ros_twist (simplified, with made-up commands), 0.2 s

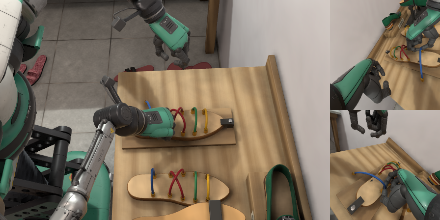R 462 -18 923, -5 11 -99, 93 37 0, 0, tips 18 37 105, 21 51 107, 7 45 63, -10 43 56, -22 42 51. L 503 153 991, 0 -1 -100, -83 55 -1, 7, tips 18 -31 106, 18 -63 108, 7 -43 74, -10 -41 66, -22 -39 59. Base. Camera 511 -521 1813, -3 54 -84, 100 0 -3

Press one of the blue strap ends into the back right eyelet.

right_twist: {linear: {x: 0.002, y: -0.001, z: -0.027}, angular: {x: 0.00, y: 0.00, z: 0.00}}
right_gripper: {position: 0.001}
right_thumb: {thumb_x: 0.000, thumb_y: 0.000, thumb_z: 0.000}
right_index: {index_x: 0.000, index_y: 0.000, index_z: 0.000}
right_middle: {middle_x: 0.000, middle_y: 0.000, middle_z: 0.000}
right_ring: {ring_x: 0.000, ring_y: 0.000, ring_z: 0.000}
right_little: {little_x: 0.000, little_y: 0.000, little_z: 0.000}
left_twist: {linear: {x: 0.000, y: 0.000, z: 0.000}, angular: {x: 0.00, y: 0.00, z: 0.00}}
left_gripper: {position: 0.007}
left_thumb: {thumb_x: 0.000, thumb_y: 0.000, thumb_z: 0.000}
left_index: {index_x: 0.000, index_y: 0.000, index_z: 0.000}
left_middle: {middle_x: 0.000, middle_y: 0.000, middle_z: 0.000}
left_ring: {ring_x: 0.000, ring_y: 0.000, ring_z: 0.000}
left_little: {little_x: 0.000, little_y: 0.000, little_z: 0.000}
cmd_vel: {linear: {x: 0.000, y: 0.000}, angular: {z: 0.00}}
